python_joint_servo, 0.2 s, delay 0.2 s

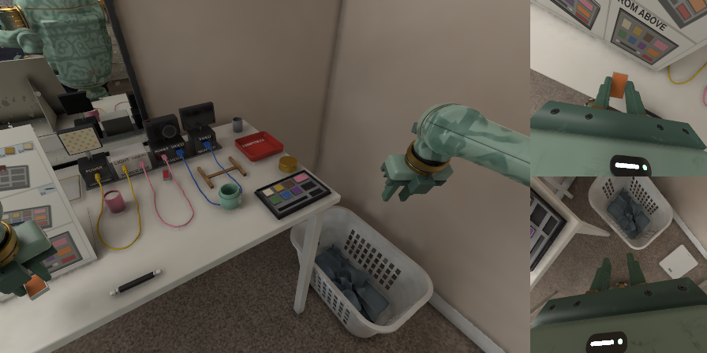R joints 73 69 -56 104 101 -103 -103, 548 -415 94, 26 -7 -96, -25 -97 0, 29. L joints 104 60 -96 116 101 -102 -55, 524 310 82, 23 17 -96, 57 -82 -1, 25. Torso joints 204. Base. Camera 210 -20 489, 76 -19 -62, -25 -97 0
right.servo_j([1.280, 1.207, -0.983, 1.813, 1.771, -1.798, -1.790])
right.gripper.move(0.029)
left.servo_j([1.809, 1.039, -1.684, 2.020, 1.766, -1.783, -0.962])
left.gripper.move(0.025)
torso.move(0.204)
base.move(0.000, 0.000, 0.000)

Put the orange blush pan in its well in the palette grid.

right.servo_j([1.281, 1.206, -0.983, 1.812, 1.771, -1.799, -1.790])
left.servo_j([1.810, 1.038, -1.684, 2.020, 1.767, -1.784, -0.962])
left.gripper.move(0.000)
base.move(0.021, 0.002, -0.073)
